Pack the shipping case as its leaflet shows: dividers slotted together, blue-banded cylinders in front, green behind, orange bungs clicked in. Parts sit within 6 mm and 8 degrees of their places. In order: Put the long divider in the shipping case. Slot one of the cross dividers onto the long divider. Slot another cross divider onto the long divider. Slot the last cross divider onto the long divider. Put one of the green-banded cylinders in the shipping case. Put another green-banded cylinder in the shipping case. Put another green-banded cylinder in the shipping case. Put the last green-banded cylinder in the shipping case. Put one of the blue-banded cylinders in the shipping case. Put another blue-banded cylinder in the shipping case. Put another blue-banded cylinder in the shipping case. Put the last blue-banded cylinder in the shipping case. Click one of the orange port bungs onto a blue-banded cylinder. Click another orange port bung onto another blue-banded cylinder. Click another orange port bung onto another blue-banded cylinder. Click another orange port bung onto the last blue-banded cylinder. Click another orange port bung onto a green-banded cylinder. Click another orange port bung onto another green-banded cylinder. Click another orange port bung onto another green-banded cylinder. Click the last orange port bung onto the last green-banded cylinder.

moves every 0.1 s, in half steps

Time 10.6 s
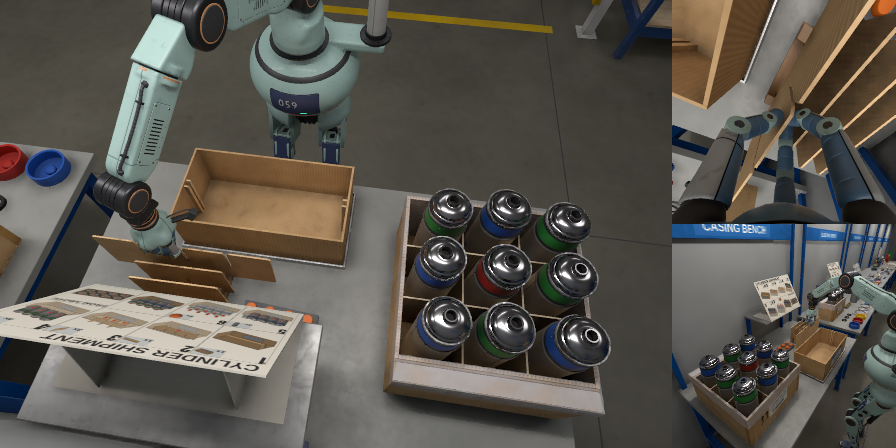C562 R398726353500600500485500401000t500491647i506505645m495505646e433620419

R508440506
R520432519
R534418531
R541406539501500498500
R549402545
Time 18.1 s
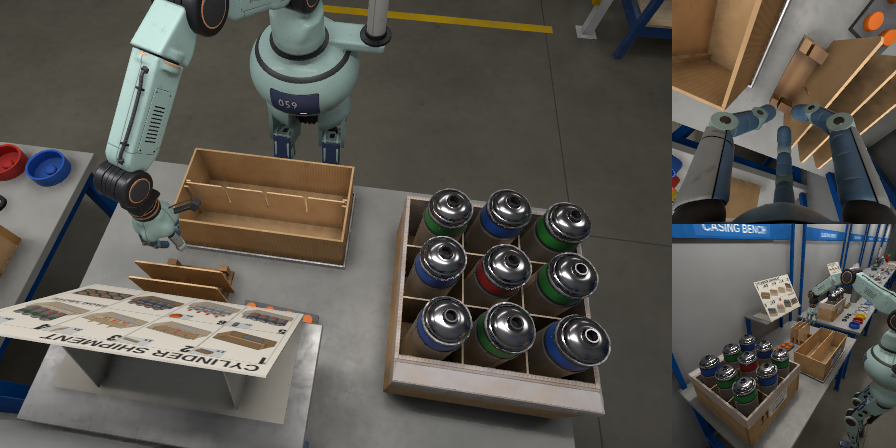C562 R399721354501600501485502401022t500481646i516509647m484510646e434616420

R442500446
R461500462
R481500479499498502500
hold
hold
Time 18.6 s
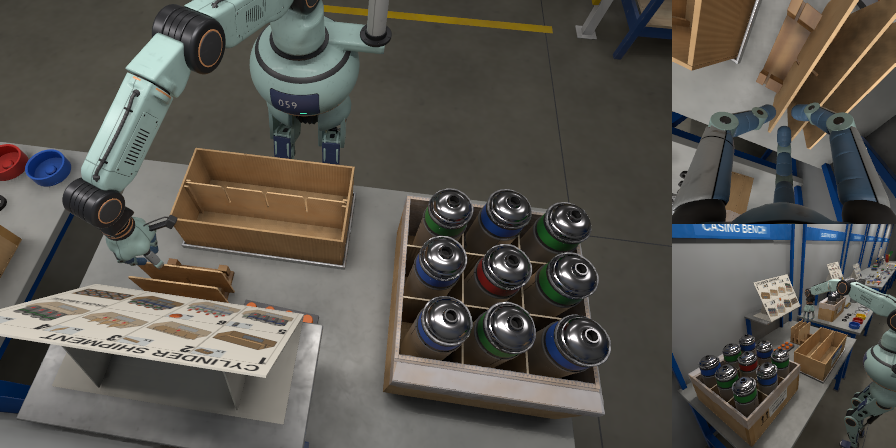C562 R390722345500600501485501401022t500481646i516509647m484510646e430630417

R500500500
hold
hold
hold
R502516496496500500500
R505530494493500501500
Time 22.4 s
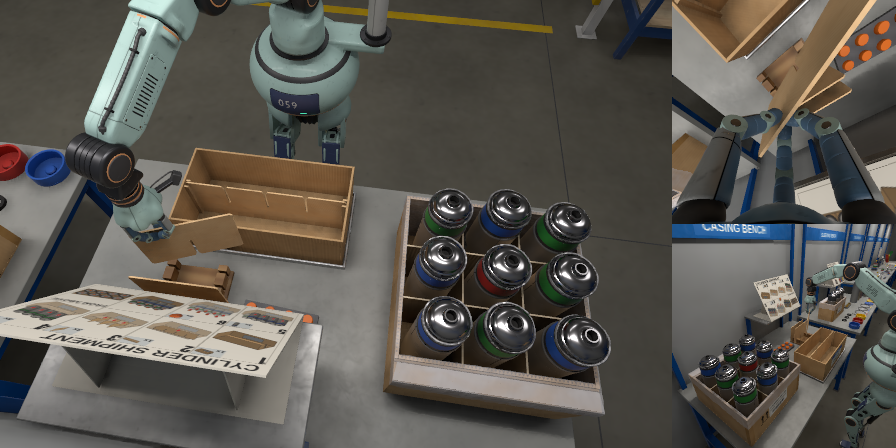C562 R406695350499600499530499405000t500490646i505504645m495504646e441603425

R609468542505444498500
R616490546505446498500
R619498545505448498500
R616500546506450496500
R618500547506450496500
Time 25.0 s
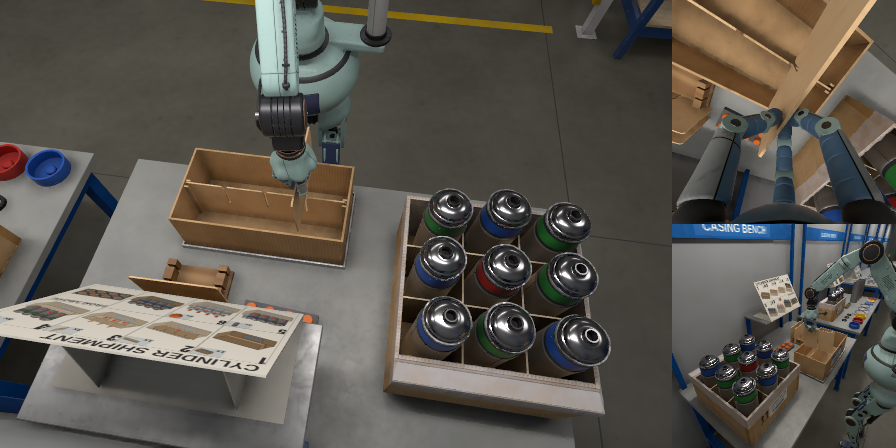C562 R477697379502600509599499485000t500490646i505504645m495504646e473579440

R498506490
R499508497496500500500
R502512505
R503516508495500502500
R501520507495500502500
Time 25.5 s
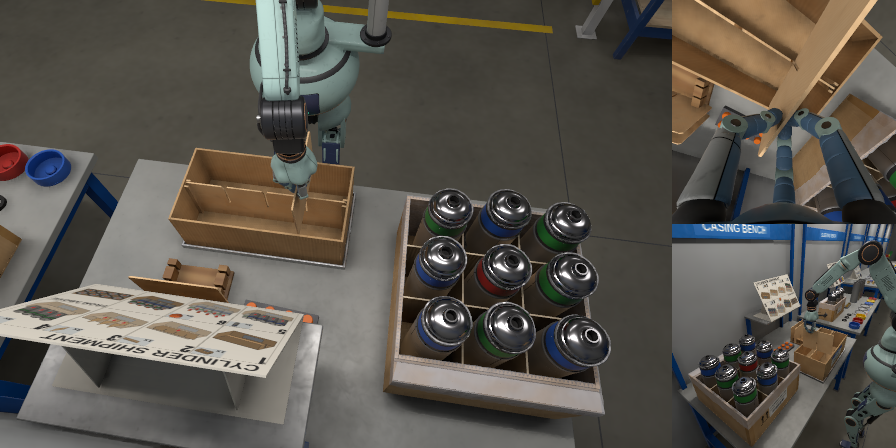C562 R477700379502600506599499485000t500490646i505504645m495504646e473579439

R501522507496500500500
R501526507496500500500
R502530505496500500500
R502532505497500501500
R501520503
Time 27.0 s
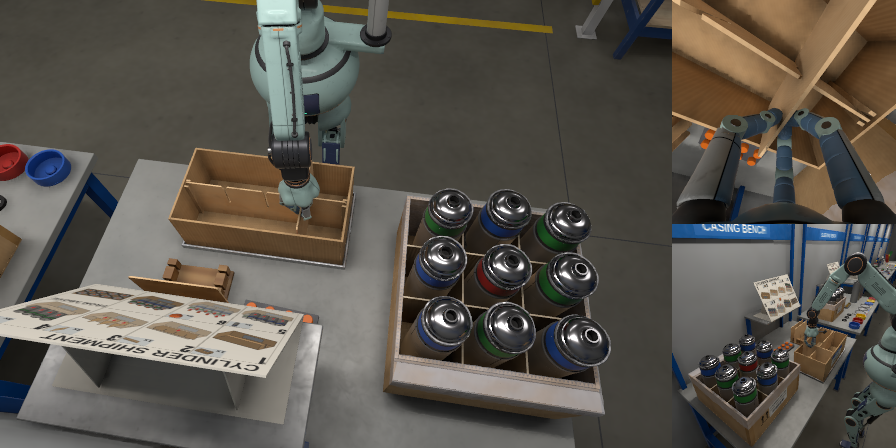C562 R477728381501600502599499486000t500490646i505504645m495504646e474593425

R500532500
R500522500
R500512500
hold
hold
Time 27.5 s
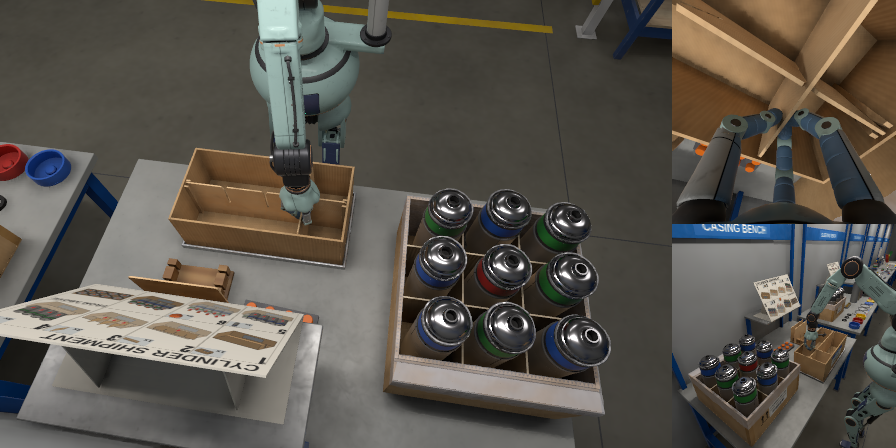C562 R477734381501600501599499486000t500490646i505504645m495504646e474596423

R500502500t500517490i481488485m520488484
R500504500t500506497i493496496m507496496
Rt500499500i501500500m499500500
R500502500t500497500i503501500m497501500
R500482500t500495500i504502500m496502500
R498456499500502500500t500491500i508504501m492504500
R486440493499508502500t500492500i508504501m492504500
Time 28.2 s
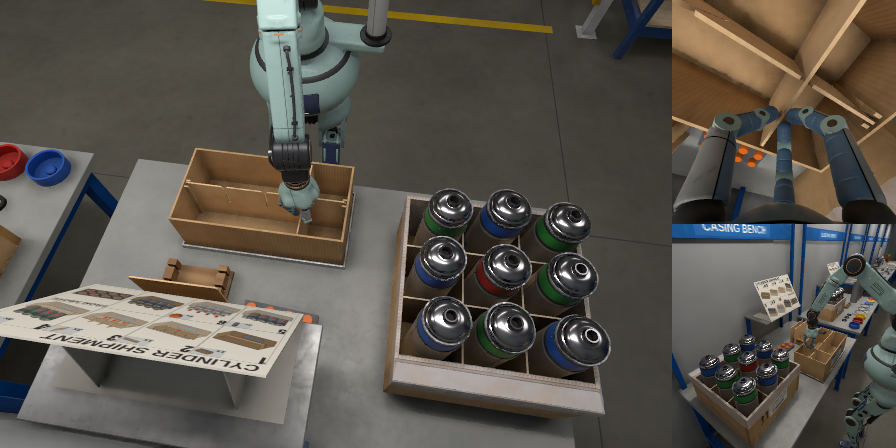C562 R476728380501600501599499485014t500482646i511507646m489507646e474593425

R466442483499516502500t500497500i507503501
R437462466497532501500
R408488451497548501500
R393500446497554501500
R391500445497556501500
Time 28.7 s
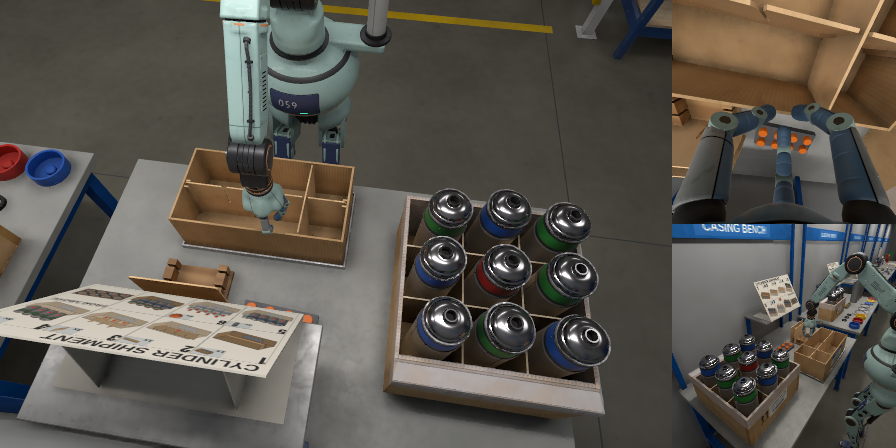C562 R455722369500600499586499449022t500480646i516509646m484509646e464592426

R396498445496554500500
R396500445496554500500
R396500445496554500500
R396500445496554500500
R393500446494556499500
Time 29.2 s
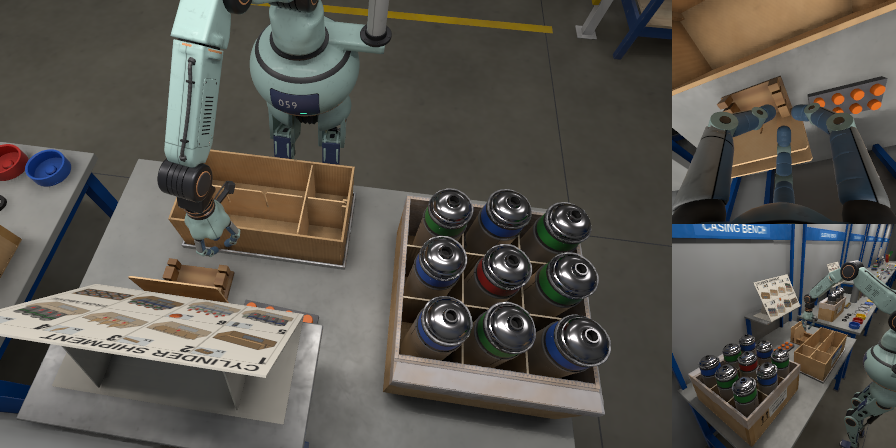C562 R426721353500600495549496413022t500481646i516509646m484509646e449603421

R395500446494554499500
R394500444494554499500
R398500446494554499500
R403500448494552499500
R414500454494546499500
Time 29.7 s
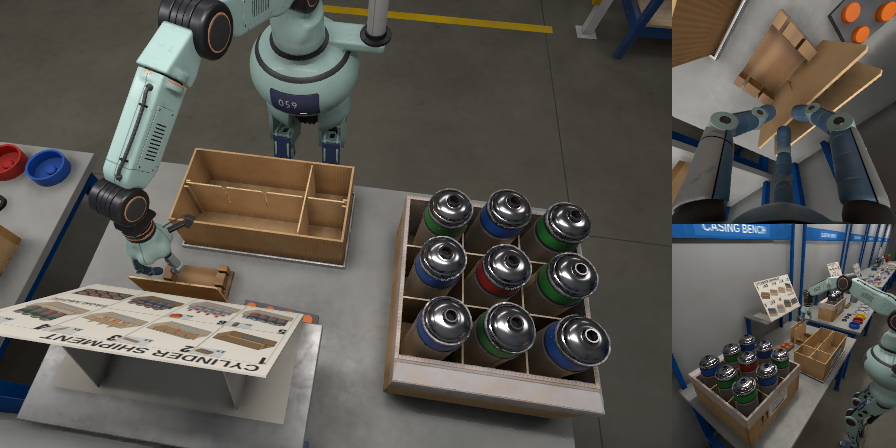C562 R401721340499600492505492400022t500481646i516509646m484509646e435623416

R432500465496534498500
R454500476496522498500
R476500486497512501500
R494500495
hold
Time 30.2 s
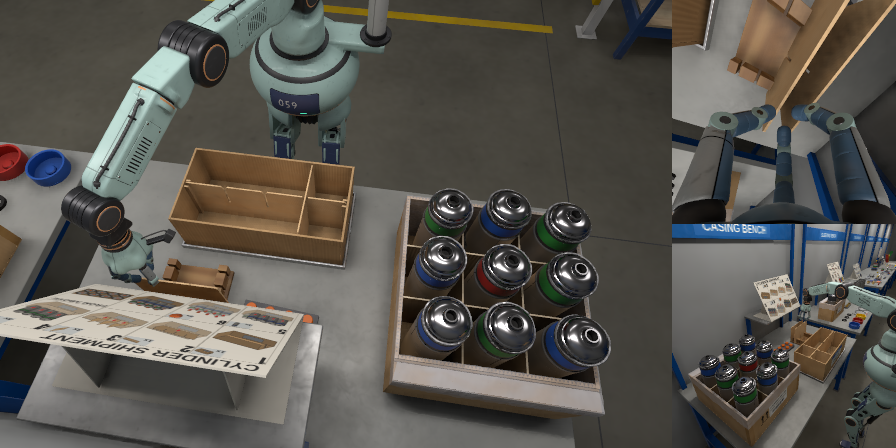C562 R390721334498599490486490402022t500481646i516509646m484509646e430637415

hold
hold
hold
hold
R498516499
R496532498
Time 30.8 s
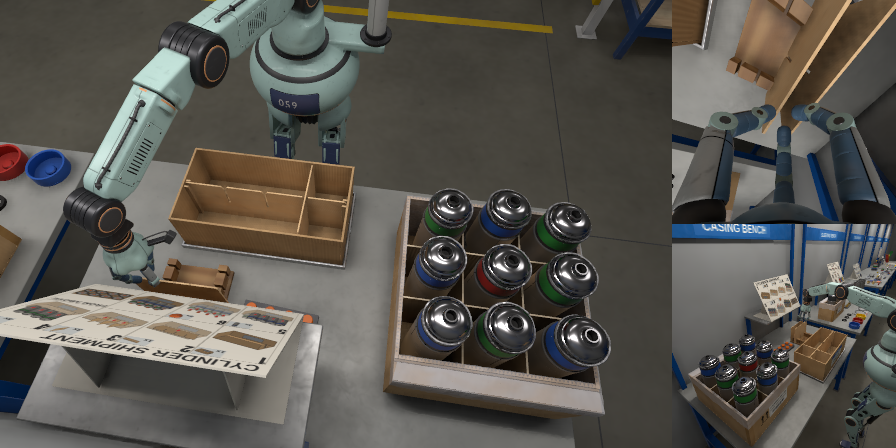C562 R390724334498599490486490401022t500481646i516509646m484509646e430638415

R496538498
R498534499498500499500
R500532500
R500530500
R500518500
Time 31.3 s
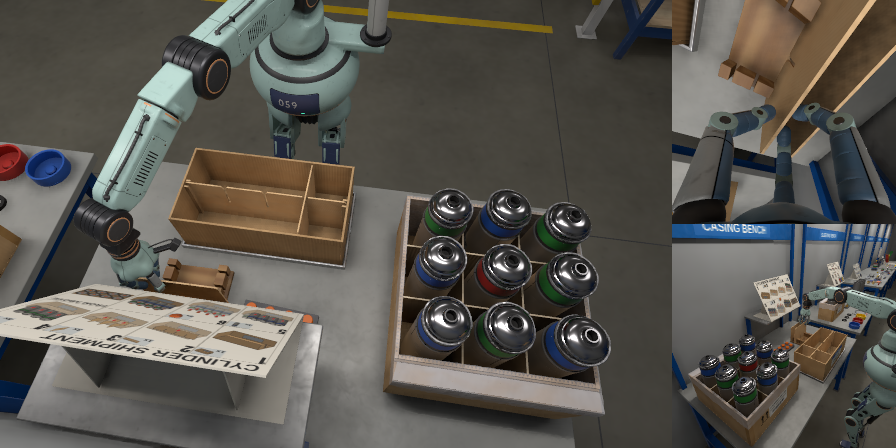C562 R389732334499599489486489402022t500481646i516509646m484509646e429645414

hold
hold
hold
Rt500504500i496498500m503498500
hold
Rt500504500i496498500m504498500
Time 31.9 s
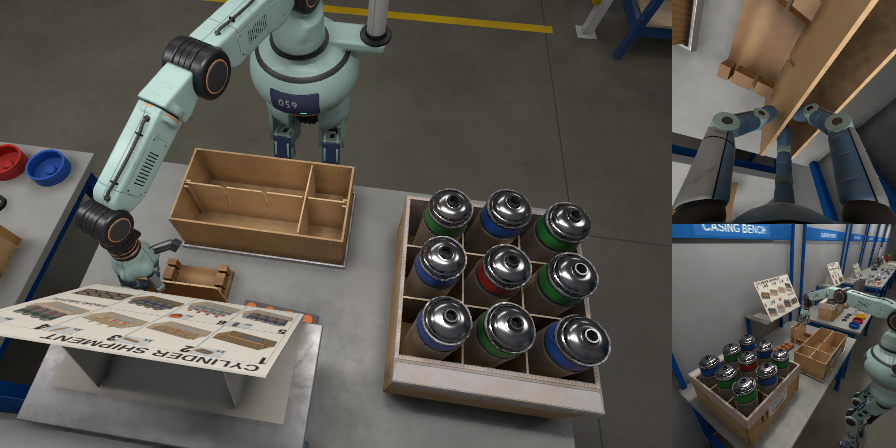C562 R389733334499599489486489402017t500483646i514508647m486508646e429645414

Rt500504500i496497500m504498500
Rt500504500i496497500m504498500
Rt500504500i496497500m504498500
Rt500504500i495497500m504498500
Rt500499500i495497500m504497500
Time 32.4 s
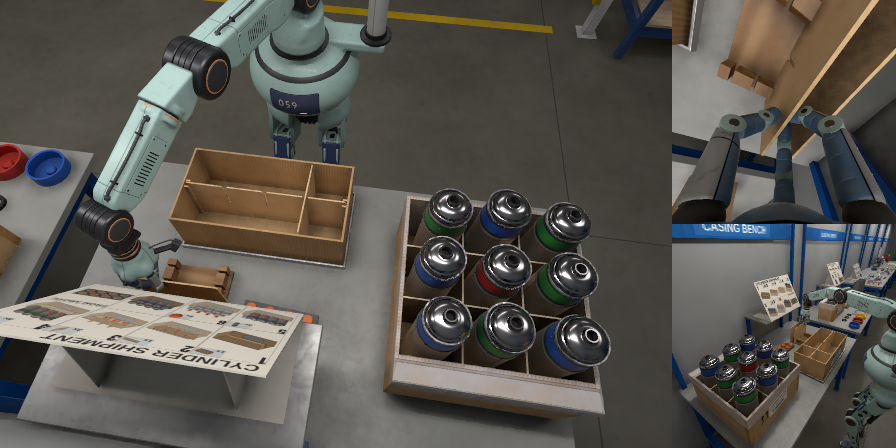C562 R389732334499599489486489402008t500488647i510506647m490506647e429645414

Rt500499500i495497499m504497500
Ri495497499m505497500
Rt500506497i494496496m505497496
Rt500515493i483490488m516491489
Rt500523487i474485478m525486479
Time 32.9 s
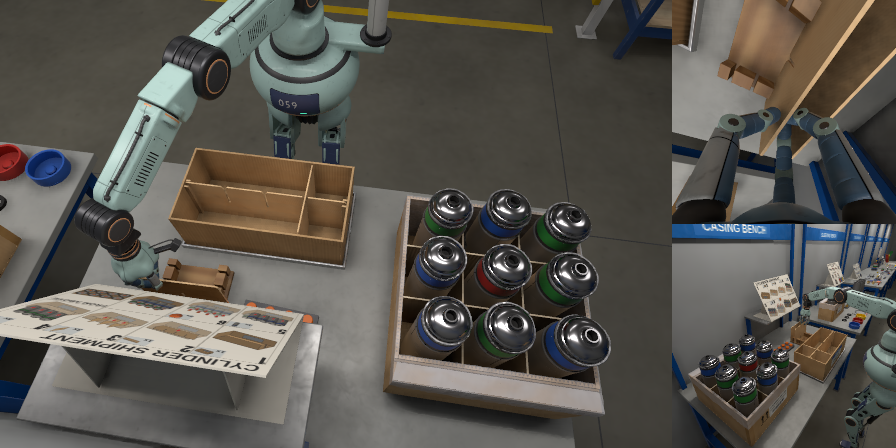C562 R389732334499599489486489402002t500488646i506503647m494504646e429645414

R500490500t500523486i472484476m527485477
R500472500
R500454500
R502446501
R510440507502490501500
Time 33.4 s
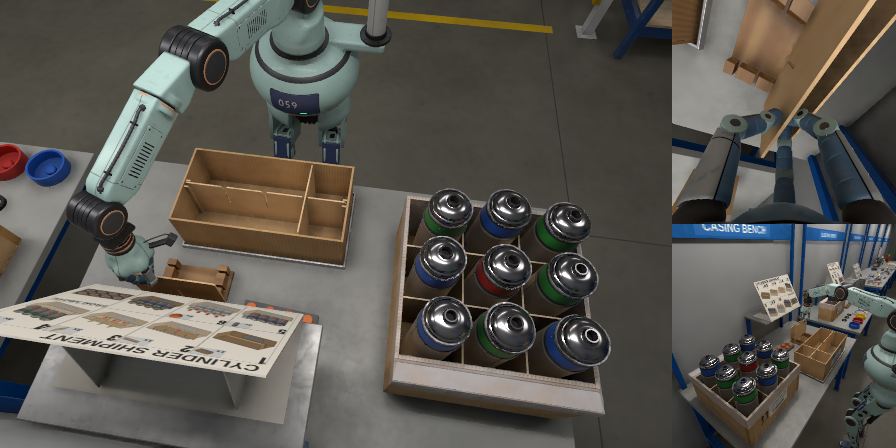C562 R389724334498599489486489402000t500490646i505504646m495504646e430639415

R524436519504474502500
R540426532505460503500
R552414540508450502500
R556406544510444503500
R559406548510442503500
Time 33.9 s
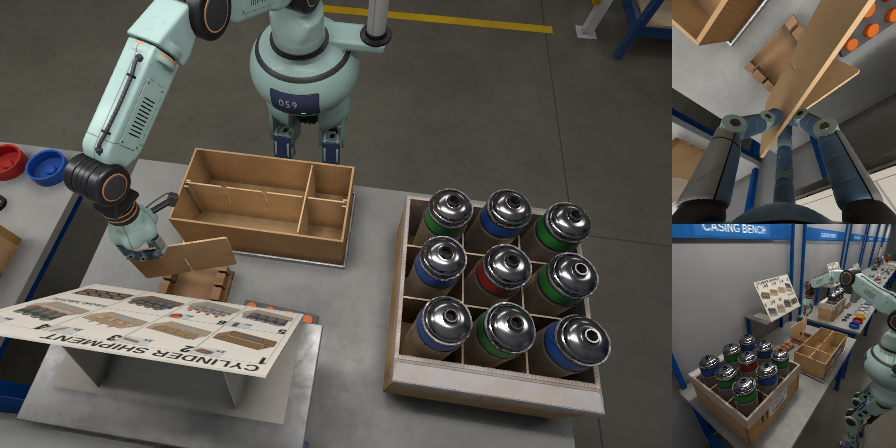C562 R400703343499600493524494403000t500490646i505504646m495504646e437612421

R568422555509440500500
R580452563509438500500
R590476570509438500500
R595490573510438498500
R596498576510440498500
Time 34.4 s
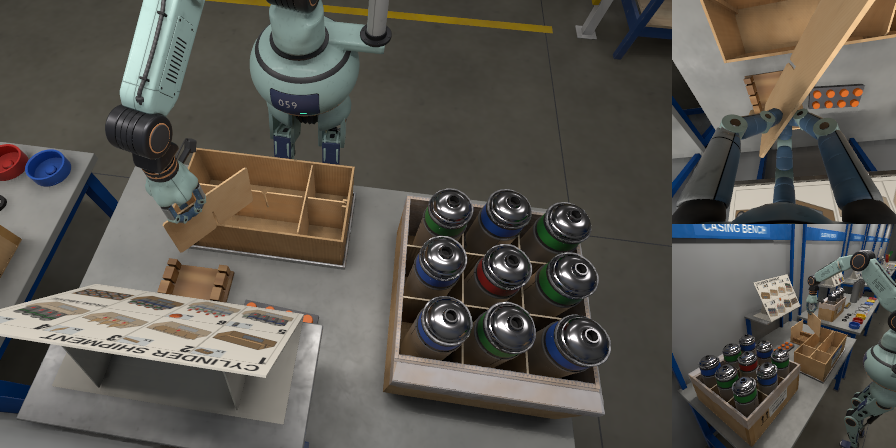C562 R422691361500600499573500432000t500490646i505504646m495504646e450588433

R592502574508442497500
R591500573509442496500
R586500569509446496500
R573500555506456496500
R552500540505468496500
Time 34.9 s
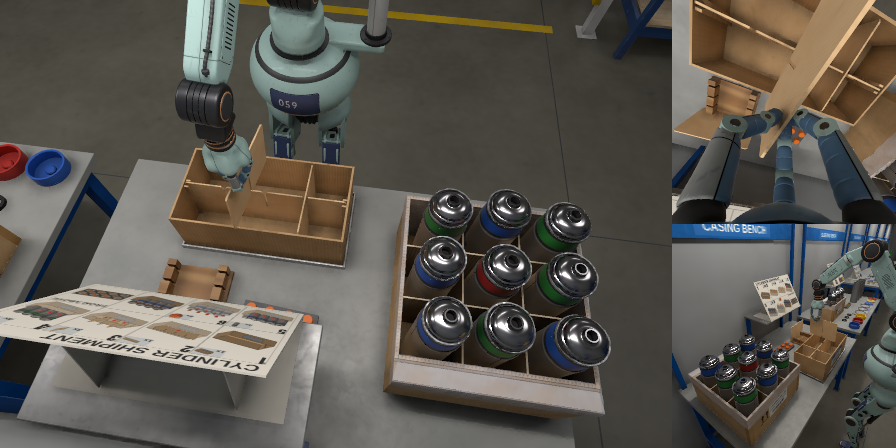C562 R446691379500600505597501475000t500490646i505504646m495504646e461577444

R530500524504480497500
R512500511
R504500502501498498500
hold
hold
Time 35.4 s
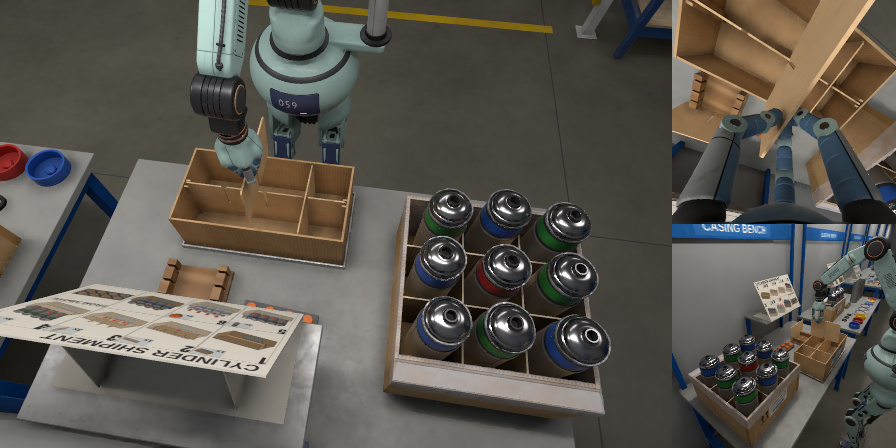C562 R450691383501600507599500484000t500490646i505504646m495504646e462575446

hold
hold
hold
R499510502503500495500
R497518501504500488500
R496520500504500488500
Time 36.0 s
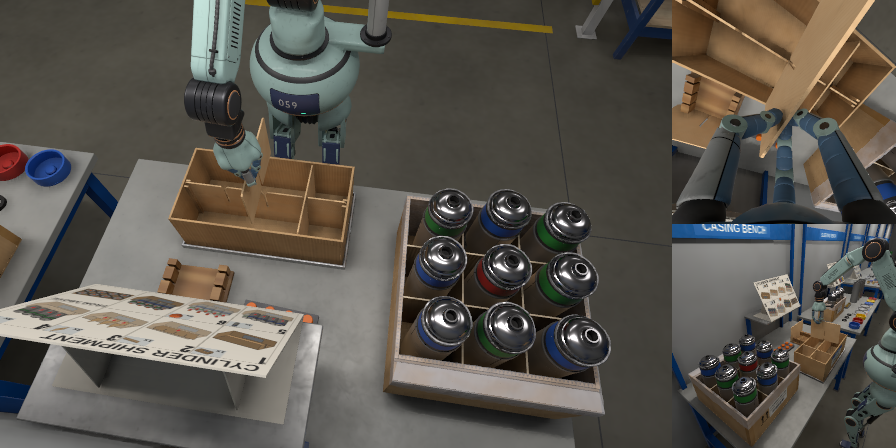C562 R449693383507599509599495484000t500490646i505504646m495504646e461576444

R497518501503500490500
R500514500
R500512500
R501512498
R500512496
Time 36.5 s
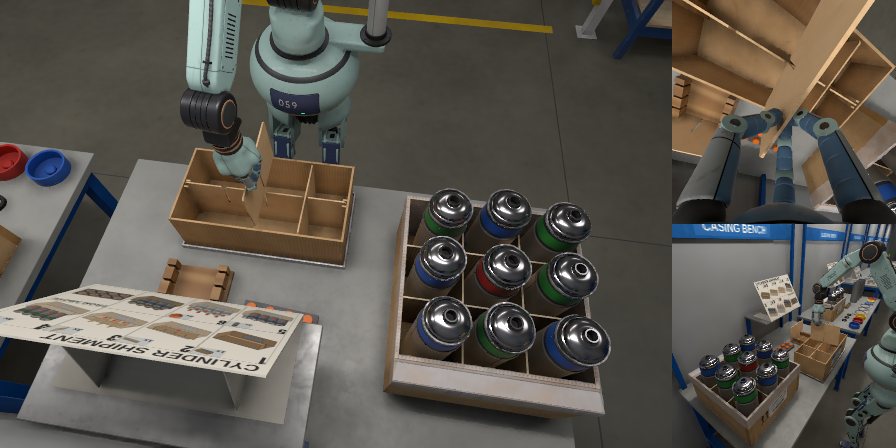C562 R449697383510599510598492484000t500490646i505504646m495504646e459579441

R498508495498500499500
R498506495497500501500
R500510500497500501500
R502512505496500500500
R501516507495500502500
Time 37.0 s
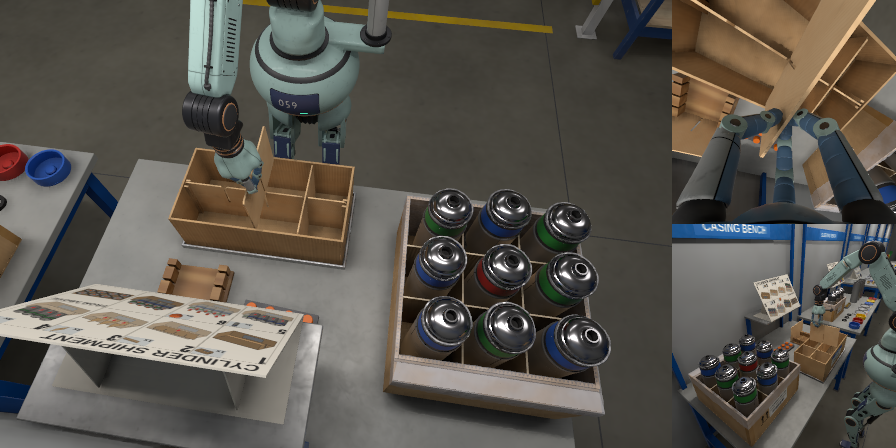C562 R449700383509599507598492484000t500490646i505504646m495504646e459579440

R500518509495500502500
R501522507496500500500
R502526505496502500500
R500530504
R500528504497500501500
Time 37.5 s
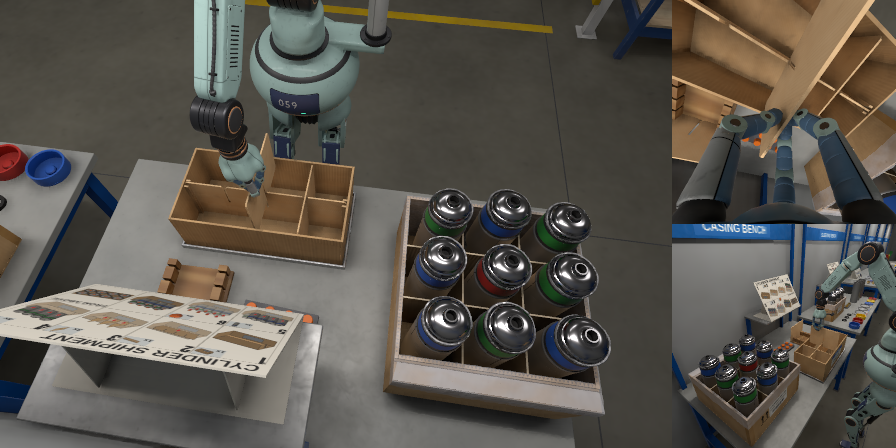C562 R449707384509600503598492484000t500490646i505504646m495504646e459580439

R501518503
hold
hold
hold
R500518500
R500540500
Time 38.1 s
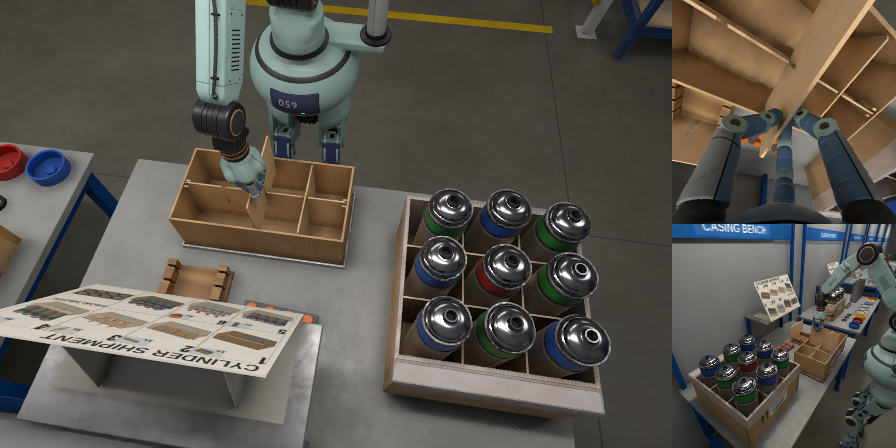C562 R450709384508600502598492484000t500490646i505504646m495504646e458582438

R500556500
R500564500
R500566500
R500564500
R500552500498500499500
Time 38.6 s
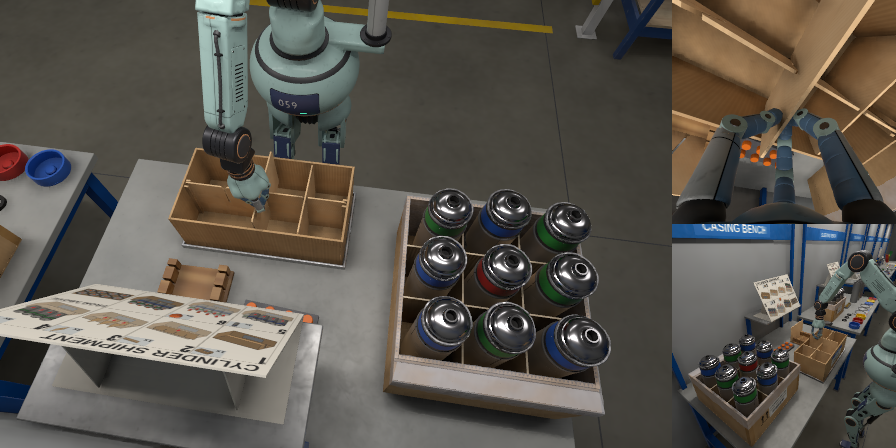C562 R450725384509600503598492484000t500490646i505504646m495504646e456591428

R502540501
R500530500
R500522500
R500514500
hold
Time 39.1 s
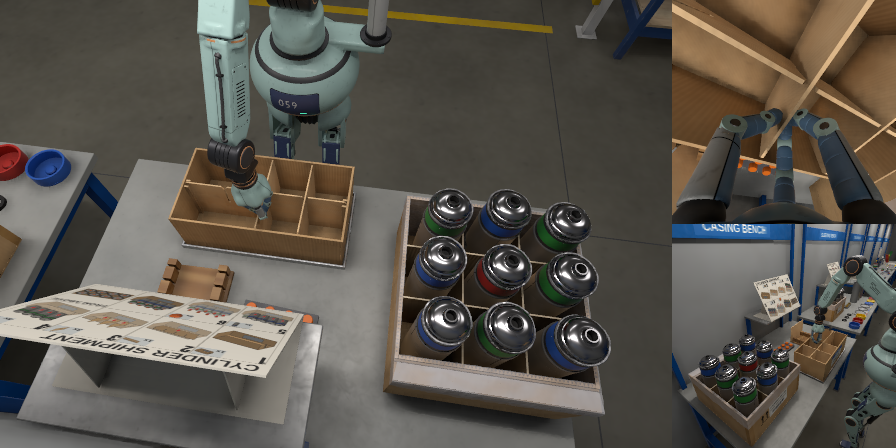C562 R450734384509600502598492484000t500490646i505504646m495504646e455596424

hold
R500502500t500517490i479487483m520488484
Rt500506497i492495495m507495495
R500504500t500499500i501500500m499500500
R500502500t500497500i503501500m497501500
R500482500t500495500i504502500m496502500
R498456499t500491500i509505500m492504500
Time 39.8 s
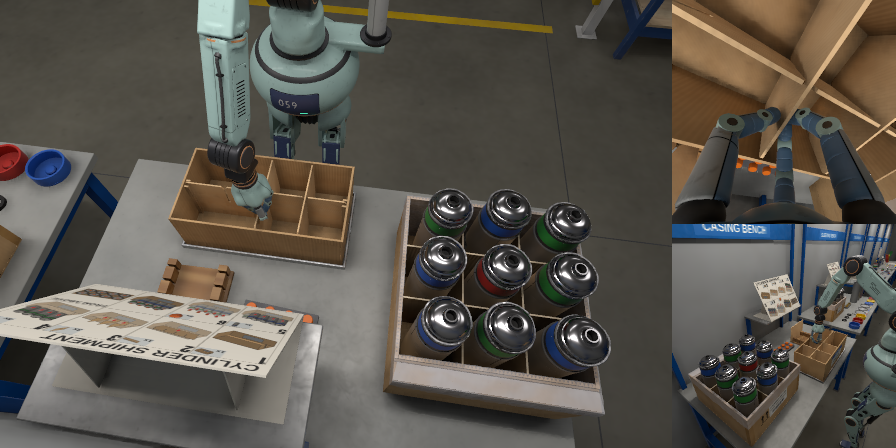C562 R450733384509600502598492484006t500486646i508505647m492506646e455595425

R488440489499508502500t500491500i509505499m492504500
R472442475497520501500t500497501i507503500
R447464450495538502500
R425486428494554504500m498501501
R416500419492560503500
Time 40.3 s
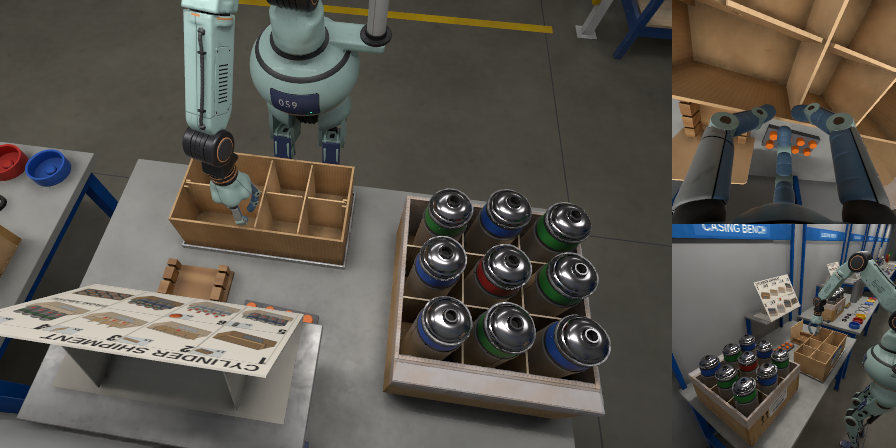C562 R439722374507600496591492459022t500481647i516509646m484510646e452592429

R417500417488562501500
R416500419488564501500
R414500418487564500500
R414500418486562497500
R412500417485564495500
